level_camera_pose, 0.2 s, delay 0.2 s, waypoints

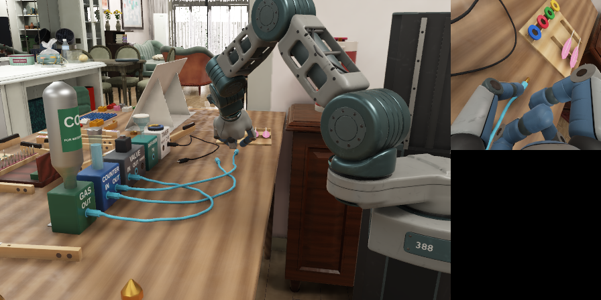R 34 333 1171, 12 72 69, 99 0 -16, 19, tips 0 -17 158, 21 0 125, 0 20 158, 23 0 99. Base. Camera 380, 0 29 96, 100 0 0
R509583543512572569599500484019t500500500i500500500m500500500r500500500 B500500500

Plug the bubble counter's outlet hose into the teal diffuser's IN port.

R509590547511572569599500485019r500500499
